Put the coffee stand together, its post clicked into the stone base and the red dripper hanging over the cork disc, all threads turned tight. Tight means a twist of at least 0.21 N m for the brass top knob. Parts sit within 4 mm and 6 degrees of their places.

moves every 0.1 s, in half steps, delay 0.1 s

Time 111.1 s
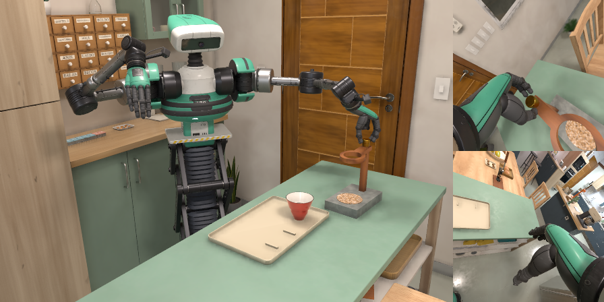C519 R433576569500600500525500403096t515488623i521606624m504606625r487607622l472604602e362575624 L622615602500600499407500463035t515478624i524428625m506428625r490460566l479461559e586575677

L498500500500502500500t500496500i500504500m500505500
L498500500500504500500
L500500500500508500500i500505500m500505500
L500500500500510500500t500497500i500505500m500505500
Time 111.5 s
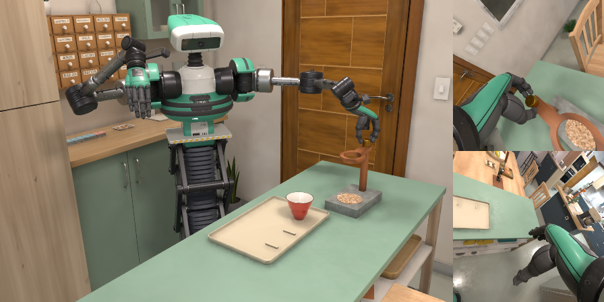C519 R433576569500600500525500403096t515488623i521606624m504606625r487607622l472604602e362575624 L622616601501600499406500465028t515475624i524432625m506433625r490460566l479461559e587575678

L502500500500534500500t500497500
L502500500500574500500t500501500i499500500m500501500
L500500502500602500500t500494499i499503499m500502499r500500499
L500500502500612500500t501485496i499506498m500506497r500500497l500500497
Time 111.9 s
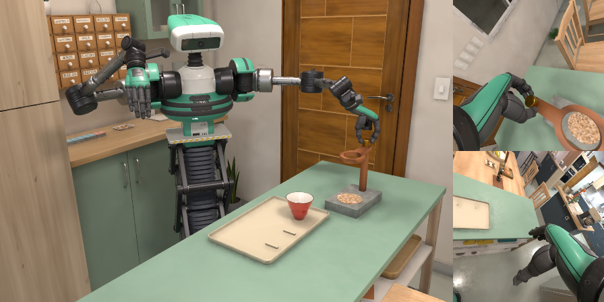C519 R433576569500600500525500403096t515488623i521606624m504606625r487607622l472604602e362575624 L622616601501600500400501501026t515475624i523434625m506435626r490460566l479461559e590575690

L500498500500616500500t501480494i499509497m500508496l501500497
L498498500500616500500r500500497
L498498500498610502500i499510497m500509497r500500497l501499498
L498498498498602502500t500483495l500500498
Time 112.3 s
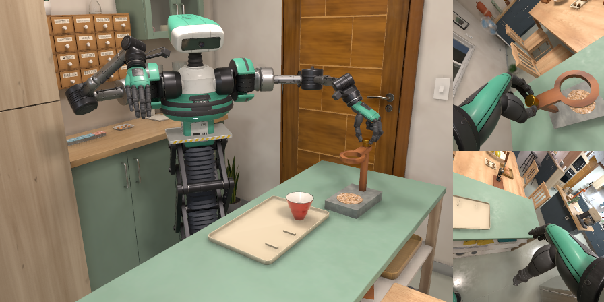C519 R433576569500600500525500403096t515488623i521606624m504606625r487607622l472604602e362575624 L622616602501600501434500575022t516472623i523434625m506436625r490460563l479461556e592575705

L498498500498598502500r500500497l500500498
L498498500498598502500r500500497l500500498e501496480
L498498500498600500500
L498496500500602500500r500499497l500499498
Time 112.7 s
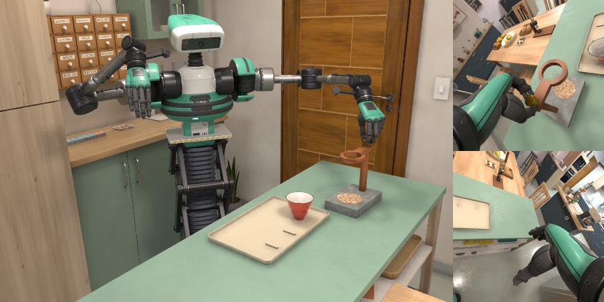C519 R433576569500600500525500403096t515488623i521606624m504606625r487607622l472604602e362574624 L622616601501600500500500600022t515472624i524435625m507436625r490460559l479460554e592575701

L498498500500602500500
L498496500498578500500
L496496501498538500500r499499499l500499499
hold
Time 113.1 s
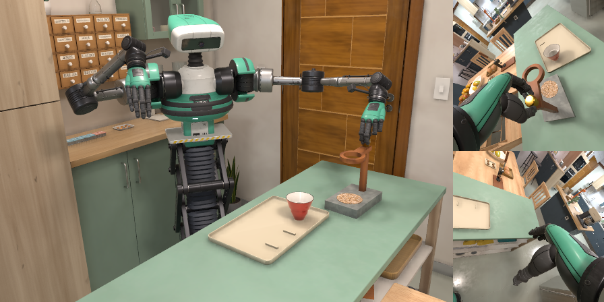C519 R433576569500600500525500403096t515488623i521606624m504606625r487607622l472604602e362575624 L622616601500600499558501582022t515472624i524435625m507436625r490459557l478459552e589576686

hold
Lt502483495i499509498m499508497r500499499
L498496500502496500500t501492498i499504499m500504498r500499500
L500496500502486500500t500501500i500500499m501500500r500501500
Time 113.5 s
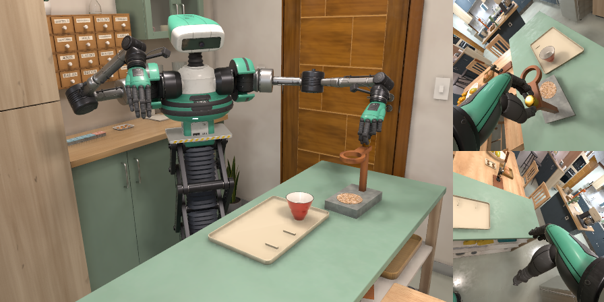C519 R433576569500600500525500403096t515488623i521606624m504606625r487607622l472604602e362574624 L622616601500600499559501581022t514472624i524435625m506436625r490458556l478458551e589575685

L500498500500454498500i500499500m500499500r500501500
L502498502500420498500t500501500i500498500m500498500
L501498504500404500500t501501500i500497500m500497500
L500500502498400500500t501503500i500496500m500497500
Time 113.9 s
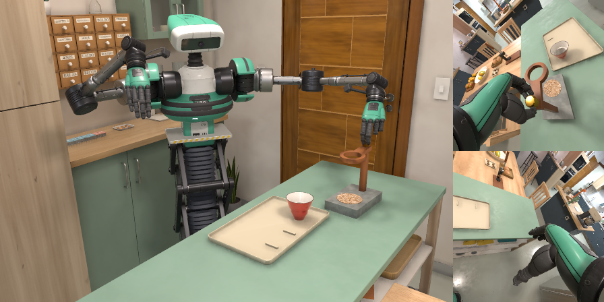C519 R433576569500600500525500403096t515488623i521606624m504606625r487607622l472604602e362575624 L622616601500600501514499599027t514475624i524433625m507434625r490459556l478458551e592575699

L498502500498400500500m500497500
L498500500498400500500t500501500
L500498500498400500500t500501500i500499500m500497500r500502502l500502504
L502500500500400500500i500499500r500501506l500501503e502494478
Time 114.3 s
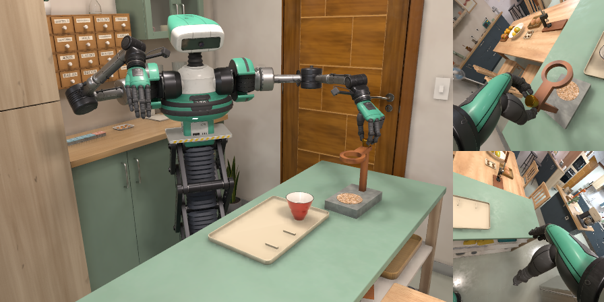C519 R433576569500600500525500403096t515488623i521606624m504606625r487607622l472604602e362575624 L622616601500600500452500588032t514477624i524430625m507431625r490459556l478458551e592575706

L500500500500400500500i500499500r500501505l501502504
L500498498500400498500l501501504
L500500500502400498500r500499504l501501504
L500498500502400500500i500499500l500500504
